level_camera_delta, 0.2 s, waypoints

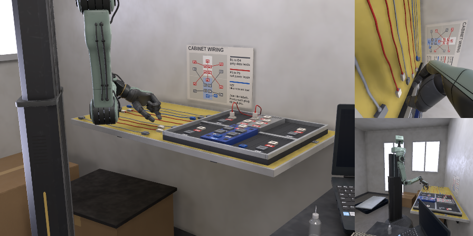R -108 469 1880, 61 66 -45, 59 0 80, 15, tips 20 32 149, 21 80 150, 8 52 90, -13 48 79. Base. Camera 531, -1 24 97, 100 2 0

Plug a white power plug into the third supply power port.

R505516496500507500499t500501500i500499500m500500500r500500500 B499500500
